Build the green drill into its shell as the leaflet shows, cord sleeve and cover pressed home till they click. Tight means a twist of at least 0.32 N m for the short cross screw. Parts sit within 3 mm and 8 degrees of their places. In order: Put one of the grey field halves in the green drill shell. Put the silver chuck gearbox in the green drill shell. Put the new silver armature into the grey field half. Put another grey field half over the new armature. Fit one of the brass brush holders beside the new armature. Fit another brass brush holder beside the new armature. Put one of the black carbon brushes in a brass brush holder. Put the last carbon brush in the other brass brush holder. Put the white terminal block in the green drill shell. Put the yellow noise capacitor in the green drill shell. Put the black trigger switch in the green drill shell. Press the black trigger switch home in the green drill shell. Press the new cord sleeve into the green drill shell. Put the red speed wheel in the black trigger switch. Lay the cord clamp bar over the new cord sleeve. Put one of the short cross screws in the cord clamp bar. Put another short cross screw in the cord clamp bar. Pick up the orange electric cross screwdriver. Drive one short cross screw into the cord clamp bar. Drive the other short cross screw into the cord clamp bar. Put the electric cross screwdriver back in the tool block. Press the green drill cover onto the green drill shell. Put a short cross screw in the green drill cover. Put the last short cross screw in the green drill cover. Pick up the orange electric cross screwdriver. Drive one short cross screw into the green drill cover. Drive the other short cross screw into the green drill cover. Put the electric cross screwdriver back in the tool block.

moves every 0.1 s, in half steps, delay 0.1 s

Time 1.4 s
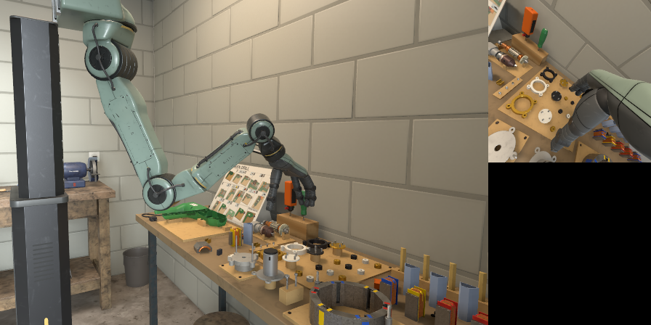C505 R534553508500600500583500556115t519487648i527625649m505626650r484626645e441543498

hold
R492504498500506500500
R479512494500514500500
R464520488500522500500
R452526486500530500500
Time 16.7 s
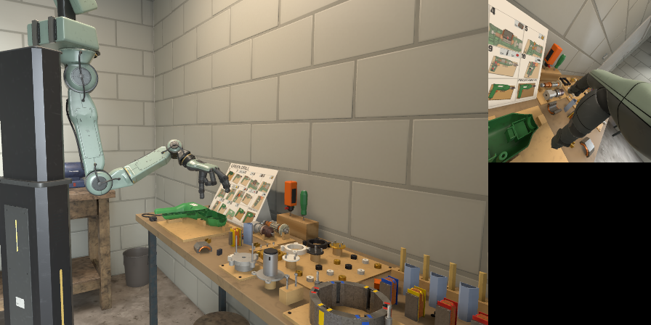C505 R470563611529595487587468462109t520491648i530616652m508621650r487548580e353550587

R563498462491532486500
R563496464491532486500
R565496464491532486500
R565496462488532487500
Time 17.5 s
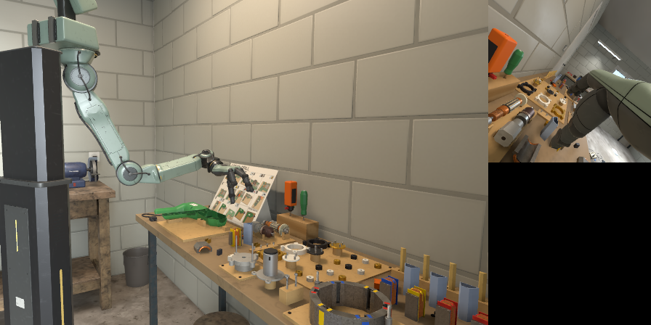C505 R499562593533584458552446434109t520491648i530616652m508621650r487548580e380541599

R526498485495514495500
hold
hold
R498500500
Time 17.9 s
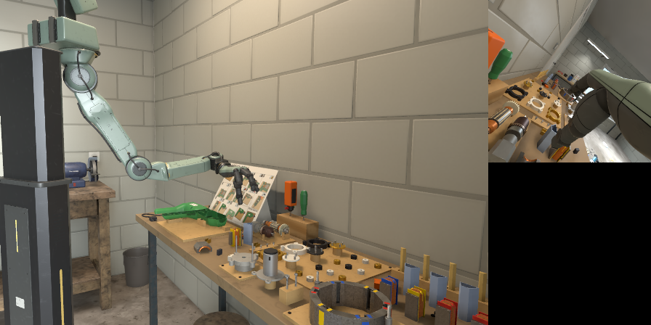C505 R503561590531582452545443432109t520491648i530616652m508621650r487548580e389536602

R500500500
R500504500
R500518500e500518500
R500530500e500534500
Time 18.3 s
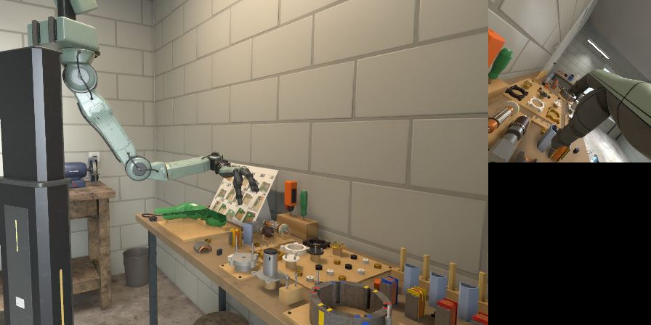C505 R503562590532582452545443432109t520491648i530616652m508621650r487548580e389537602

R500532500e500536500
R500524500e500526500
hold
hold
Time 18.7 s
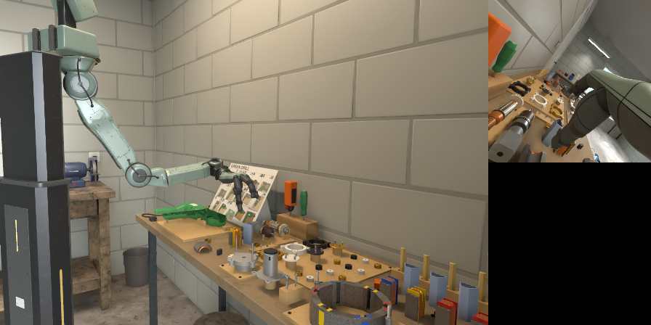C505 R503568590531582452545443432109t520491648i530616652m508621650r487548580e389543602

hold
hold
R500502502
R500506502
R502510500
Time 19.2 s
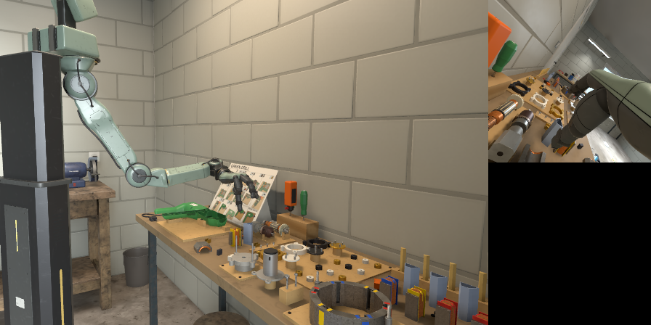C505 R503568590532582452545443432109t520491648i530616652m508621650r487548580e389544602

R502512500
R500510502
R500506502
hold
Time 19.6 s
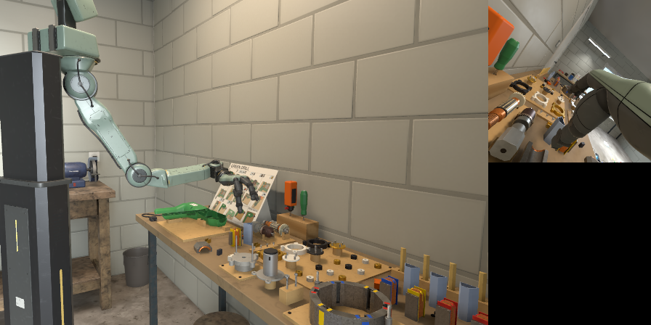C505 R503571590531582452545443432109t520491648i530616652m508621650r487548580e389543602

R500500500
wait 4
R498514498
R498530498
R498546498
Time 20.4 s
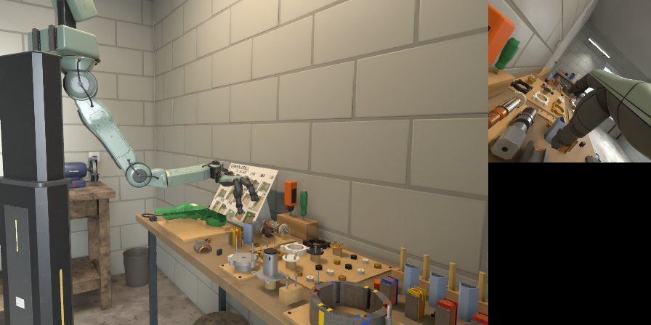C505 R503572590531582452545443432109t520491648i530616652m508621650r487548580e389543602

R500554498
R500552498
R500544500
R498532500
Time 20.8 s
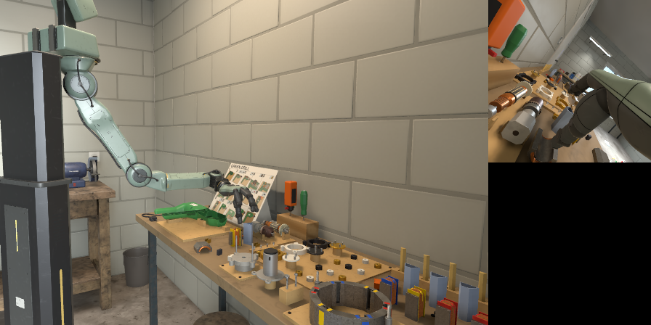C505 R503583589532582452545442432109t520491648i530616652m508621650r487548580e389543602

R498522500
R500514500
R500510500
R500506500
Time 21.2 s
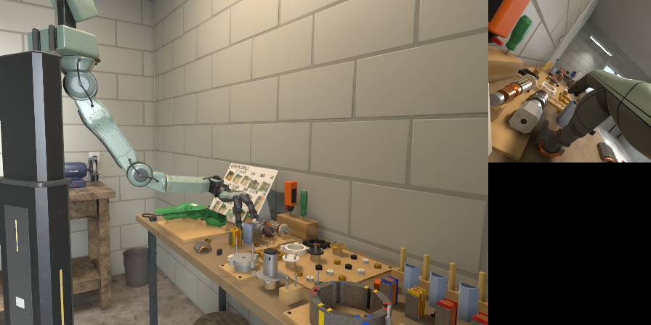C505 R503589589531582452545443432109t520491648i530616652m508621650r487548580e390543602

R500502500
hold
hold
hold
R496500499500508500500
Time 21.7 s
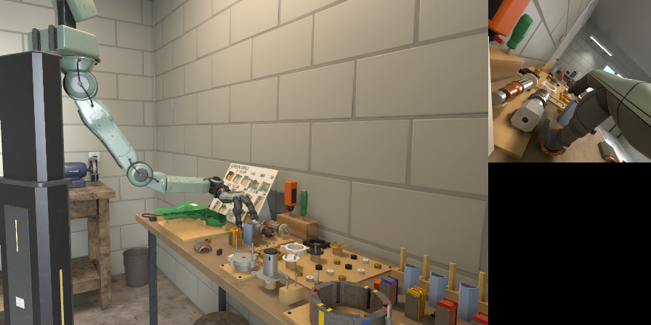C505 R503589589532582452545443432109t520491648i530616652m508621650r487548580e390543602

R495500497500516500500
R493502496500522500500
R489504494500528500500
R489500494500530500500
